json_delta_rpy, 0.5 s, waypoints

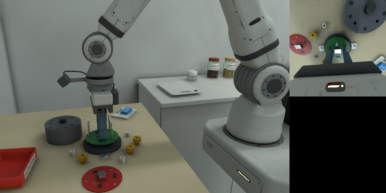R 488 -78 43, 1 0 -100, -1 -100 0, 30. Base. Camera 552 519 343, -28 -90 -32, -96 29 1

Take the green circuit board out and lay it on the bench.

{"arm": {"position": {"x": -0.2, "y": -0.1, "z": -0.1}, "rotation": {"roll": 0.0, "pitch": 0.2, "yaw": 0.1}, "grip": 0.12}, "base": {"forward": 0.5, "left": 0.0, "turn_left": 0.0}}
